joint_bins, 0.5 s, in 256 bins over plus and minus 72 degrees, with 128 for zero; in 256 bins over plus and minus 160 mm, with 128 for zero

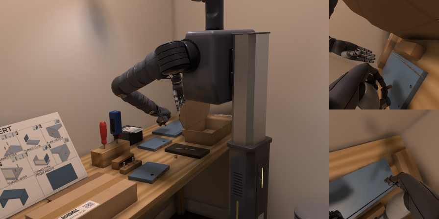R joints 66 48 -74 79 66 -92 80, 551 -323 142, -41 31 -86, 50 -71 -49, 96, tips 15 -12 123, 21 106 124, 4 106 125, -13 107 122, -28 104 102. L joints 68 2 -112 65 23 0 26, 546 -192 67, 43 -32 -85, 7 94 -33, 0, tips 18 -36 106, 19 -54 108, 6 -43 67, -10 -42 60, -22 -40 54. Torso joints 746. Base. Camera -713 1053 569, 69 -69 -23, -71 -70 -4

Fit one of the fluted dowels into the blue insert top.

128 128 128 128 128 128 128 255 128 128 128 128 128 128 128 128 128 128 128 128 128 128 128 133 129 122 135 112 132 112 1 128 128 128 128 128 128 128 128 128 128 128 128 128 128 128 128 128 128 128
